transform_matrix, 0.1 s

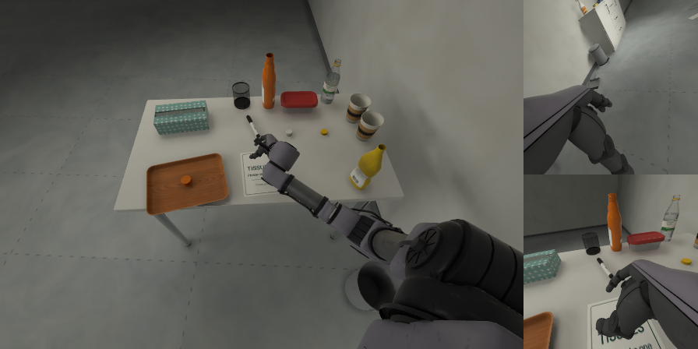R 549 -474 819, 59 23 -77, 27 -96 -9, 30, tips 15 15 124, 23 77 126, 5 43 74, -11 40 66, -27 37 59. L 292 462 690, 8 5 -100, 98 -18 6, 96, tips 15 12 123, 26 -105 124, 5 -106 125, -16 -106 122, -40 -102 103. Base. Head -53 58. Camera 201 -55 1524, 32 -42 -85, -80 -60 0
right matrix: 0.761 0.268 0.591 0.549 0.157 -0.960 0.234 -0.474 0.630 -0.086 -0.772 0.819; gripper: 0.030; thumb: 0.015 0.015 0.124; index: 0.023 0.077 0.126; middle: 0.005 0.043 0.074; ring: -0.011 0.040 0.066; little: -0.027 0.037 0.059
left matrix: 0.180 0.981 0.075 0.292 0.981 -0.185 0.052 0.462 0.065 0.064 -0.996 0.690; gripper: 0.096; thumb: 0.015 0.012 0.123; index: 0.026 -0.105 0.124; middle: 0.005 -0.106 0.125; ring: -0.016 -0.106 0.122; little: -0.040 -0.102 0.103
base: 0.000 0.000 0.000
head: -0.923 1.018

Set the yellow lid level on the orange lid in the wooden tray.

right matrix: 0.776 0.102 0.622 0.518 0.026 -0.991 0.131 -0.519 0.630 -0.086 -0.772 0.818; index: 0.023 0.078 0.126; middle: 0.005 0.043 0.073; little: -0.028 0.037 0.059
left matrix: 0.181 0.981 0.075 0.292 0.981 -0.185 0.053 0.461 0.066 0.064 -0.996 0.690
